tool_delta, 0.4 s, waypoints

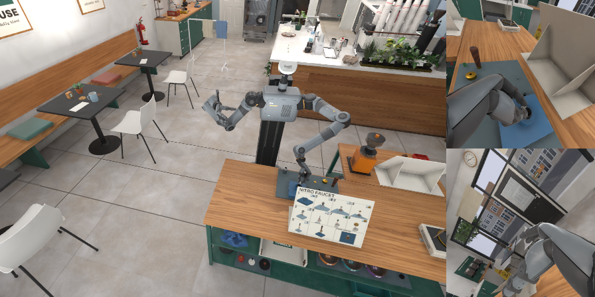R 49 800 1233, 86 -1 -51, -51 10 -86, 96, tips 17 -13 122, 29 106 123, 6 107 125, -18 107 121. L 553 1212 1018, -42 71 -56, -90 -26 33, 0, tips 16 -36 124, 24 -56 125, 6 -45 63, -14 -42 56. Base. Camera 1315, 0 67 75, 100 0 0

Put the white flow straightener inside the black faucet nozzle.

R500499499 L502501516500500500500t502491498i499508497m500500500r500500500 B500500500
